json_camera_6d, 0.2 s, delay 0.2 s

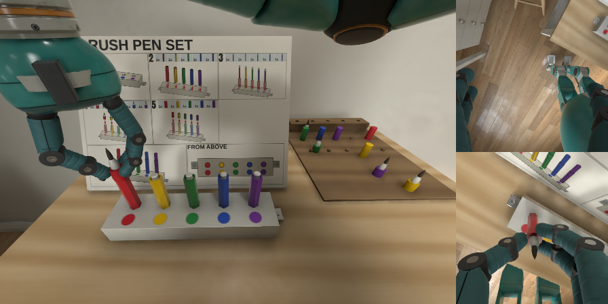R -159 19 229, 0 80 59, 83 -33 45, 8, tips 0 -13 145, 12 12 146, -12 12 146. L -410 -86 -121, 1 80 60, 91 -25 33, 126, tips 0 75 145, 12 -74 147, -12 -74 147. Base. Head -24 37. Camera 277, 0 -80 -60
{"right": {"position": [-0.159, 0.019, 0.229], "rotation": [-0.558, -0.492, 0.669, 0.830, -0.333, 0.447], "gripper": 0.008, "thumb": [0.000, -0.013, 0.145], "index": [0.012, 0.012, 0.146], "middle": [-0.012, 0.012, 0.146]}, "left": {"position": [-0.410, -0.086, -0.121], "rotation": [-0.412, -0.545, 0.730, 0.911, -0.251, 0.327], "gripper": 0.126, "thumb": [0.000, 0.075, 0.145], "index": [0.012, -0.074, 0.147], "middle": [-0.012, -0.074, 0.147]}, "base": [0.000, 0.000, 0.000], "head": [-0.420, 0.640]}

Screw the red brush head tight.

{"right": {"position": [-0.159, 0.019, 0.229], "rotation": [-0.583, -0.480, 0.655, 0.812, -0.348, 0.468], "gripper": 0.015, "thumb": [0.000, -0.018, 0.146], "index": [0.012, 0.016, 0.146], "middle": [-0.012, 0.015, 0.147]}, "left": {"position": [-0.410, -0.086, -0.120], "rotation": [-0.412, -0.545, 0.730, 0.911, -0.251, 0.327], "gripper": 0.126, "thumb": [0.000, 0.075, 0.145], "index": [0.012, -0.074, 0.147], "middle": [-0.012, -0.074, 0.147]}, "base": [0.000, 0.000, 0.000], "head": [-0.419, 0.639]}
